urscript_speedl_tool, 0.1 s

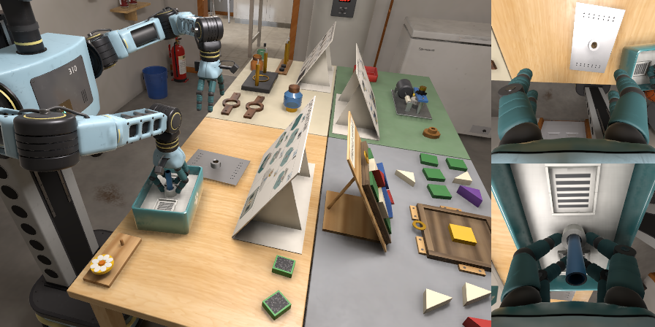R -194 622 737, -1 100 1, -99 -1 11, 29, tips 18 -22 131, 19 24 131, -19 8 127, -19 -6 127. L -99 469 1000, 0 100 0, -23 0 -97, 112, tips 19 66 131, 19 -66 131, -19 -66 131, -19 66 131. Base. Camera 697, 2 59 81, 100 -3 0

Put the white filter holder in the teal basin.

speedl(in_tool([0.003, 0.002, -0.062, 0.00, 0.00, 0.00]), a=5) # right
rq_move(157) # right
set_thumb([0.000, -0.083, 0.001]) # right
set_index([0.000, 0.075, 0.001]) # right
set_middle([0.000, 0.108, 0.017]) # right
set_ring([0.000, -0.113, 0.017]) # right
speedl(in_tool([0.000, 0.000, 0.000, 0.00, 0.00, 0.00]), a=5) # left
rq_move(0) # left
set_thumb([0.000, 0.000, 0.000]) # left
set_index([0.000, 0.000, 0.000]) # left
set_middle([0.000, 0.000, 0.000]) # left
set_ring([0.000, 0.000, 0.000]) # left
set_base([0.000, 0.000, 0.00])
